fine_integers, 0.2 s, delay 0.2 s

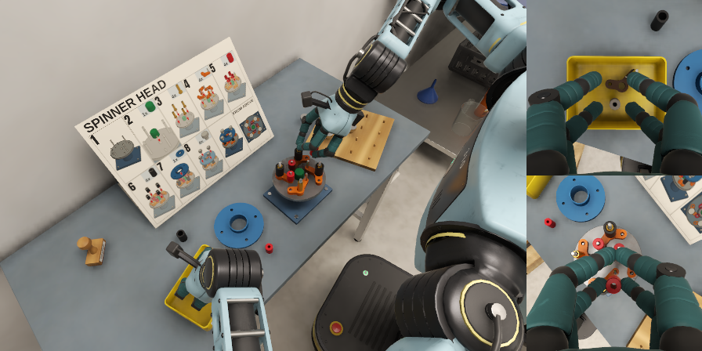R 387 -11 180, 37 33 -87, 66 -75 0, 0, tips 19 -5 131, 19 8 131, -19 14 131, -19 -16 131. L 428 336 94, 49 5 -87, 11 -99 0, 24, tips 18 20 131, 19 -20 131, -19 -20 131, -19 20 131. Base. Camera 184 406 739, 36 -44 -82, -82 -57 -5
38708,-1094,18009,-26913,-10099,-7152,0,1887,-484,13090,1857,823,13080,-1857,1391,13067,-1857,-1576,13090,42805,33622,9442,-30099,-1675,-7903,2386,1833,1999,13113,1857,-2007,13126,-1857,-2049,13144,-1857,2040,13102,0,0,0

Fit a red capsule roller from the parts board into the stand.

39661,-569,15436,-26898,-10217,-6996,29,1887,-171,12970,1857,502,12964,-1857,918,12910,-1857,-1108,12938,42825,33624,9431,-30093,-1671,-7898,2374,1833,1993,13116,1857,-1996,13131,-1857,-2083,13138,-1857,1995,13089,-1,2,1
